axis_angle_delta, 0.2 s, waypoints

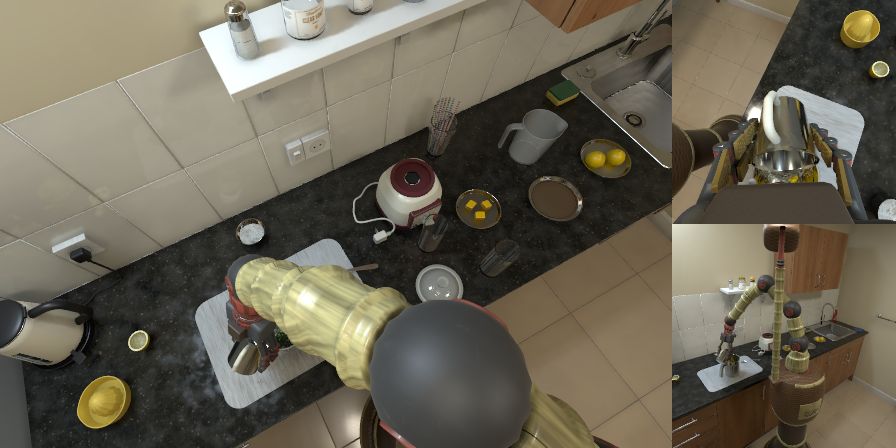R 371 441 217, -24 28 -93, 77 64 0, 79. Base. Camera 226 237 1062, 42 -5 -90, -23 -97 -5

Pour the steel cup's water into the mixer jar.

position: 0.2 -0.2 0.0; rotation: 0.73 0.68 0.00 5.2; gripper: 7.0
base: 0.0 0.0 0.0
